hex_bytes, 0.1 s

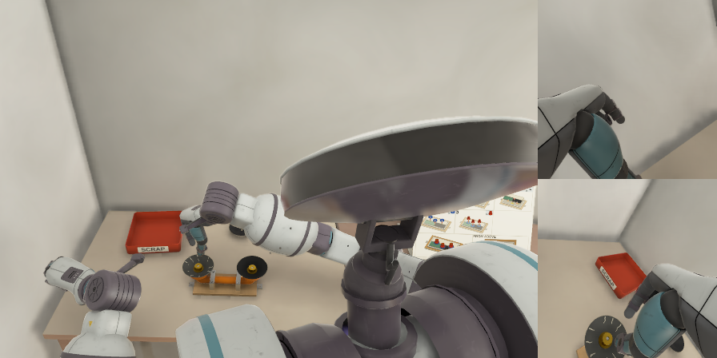R -178 809 823, 1 100 -1, -58 1 81, 15, tips 22 33 153, 23 83 155, 8 54 93. L -461 788 647, -35 86 36, 87 44 -22, 72, tips 21 5 153, 22 -121 154, 8 -54 93. Base. Camera 980, 2 57 82, 100 -4 0

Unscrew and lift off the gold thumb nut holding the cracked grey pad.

8027FB899800800800E03800800800800800800800800800800800800800800800656800800800800800800800800800800800800
